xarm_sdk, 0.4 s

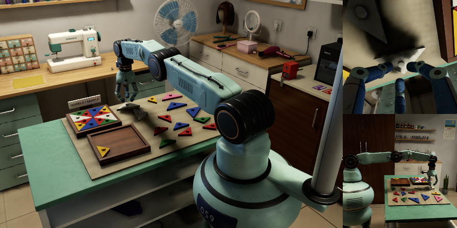R -140 -728 58, -2 -7 -100, 42 -91 5, 30, tips 0 -23 147, 20 11 147, -20 12 147. Base. Camera 592 374 672, -60 -65 -48, -73 68 -1
arm.set_servo_cartesian([-139.7, -727.7, 58.4, 177.0, 2.5, 24.5])
arm.set_gripper_position(179)
arm.move_thumb(0.0, -23.0, 146.7)
arm.move_index(19.8, 11.2, 146.5)
arm.move_middle(-20.1, 11.5, 146.5)
base.move(0.0, 0.0, 0.0)

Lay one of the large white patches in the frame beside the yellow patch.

arm.set_servo_cartesian([-137.4, -729.3, 46.2, 176.2, 2.7, 25.0])
arm.set_gripper_position(129)
arm.move_thumb(0.0, -18.0, 146.7)
arm.move_index(15.8, 9.2, 146.5)
arm.move_middle(-16.1, 9.5, 146.5)
base.move(0.0, 0.1, 0.0)
